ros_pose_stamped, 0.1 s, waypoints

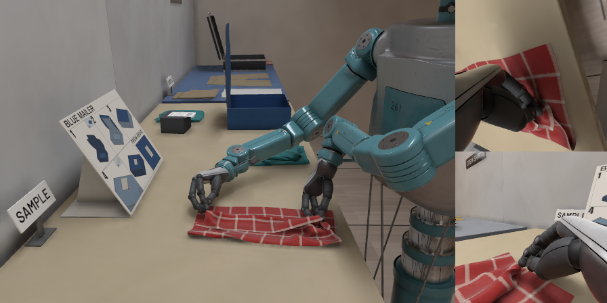R 628 -124 31, 28 76 -59, 90 1 44, 0, tips 14 56 118, 22 47 123, 4 52 124. L 371 14 29, 29 78 -56, -46 62 63, 0, tips 12 -51 120, 20 -48 123, 2 -56 126. Base. Camera 829 747 503, -27 -90 -34, -95 30 -2
right_pose: {position: {x: 0.6281, y: -0.1242, z: 0.0306}, orientation: {x: -0.555, y: -0.698, z: -0.430, w: 0.142}}
right_gripper: {position: 0.0000}
right_thumb: {thumb_x: 0.0144, thumb_y: 0.0556, thumb_z: 0.1181}
right_index: {index_x: 0.0219, index_y: 0.0471, index_z: 0.1229}
right_middle: {middle_x: 0.0041, middle_y: 0.0522, middle_z: 0.1237}
left_pose: {position: {x: 0.3714, y: 0.0142, z: 0.0293}, orientation: {x: -0.154, y: 0.868, z: 0.407, w: 0.237}}
left_gripper: {position: 0.0000}
left_thumb: {thumb_x: 0.0119, thumb_y: -0.0512, thumb_z: 0.1196}
left_index: {index_x: 0.0201, index_y: -0.0482, index_z: 0.1231}
left_middle: {middle_x: 0.0024, middle_y: -0.0565, middle_z: 0.1261}
base: {forward: 0.0000, left: 0.0000, turn_left: 0.000}

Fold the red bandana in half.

right_pose: {position: {x: 0.6266, y: -0.1282, z: 0.0327}, orientation: {x: -0.555, y: -0.697, z: -0.430, w: 0.143}}
right_gripper: {position: 0.0081}
right_thumb: {thumb_x: 0.0151, thumb_y: 0.0341, thumb_z: 0.1242}
right_index: {index_x: 0.0215, index_y: 0.0590, index_z: 0.1249}
right_middle: {middle_x: 0.0039, middle_y: 0.0591, middle_z: 0.1246}
left_pose: {position: {x: 0.3715, y: 0.0140, z: 0.0293}, orientation: {x: -0.155, y: 0.868, z: 0.407, w: 0.238}}
left_gripper: {position: 0.0114}
left_thumb: {thumb_x: 0.0157, thumb_y: -0.0300, thumb_z: 0.1245}
left_index: {index_x: 0.0215, index_y: -0.0601, index_z: 0.1253}
left_middle: {middle_x: 0.0046, middle_y: -0.0611, middle_z: 0.1249}
base: {forward: -0.0002, left: -0.0004, turn_left: 0.000}
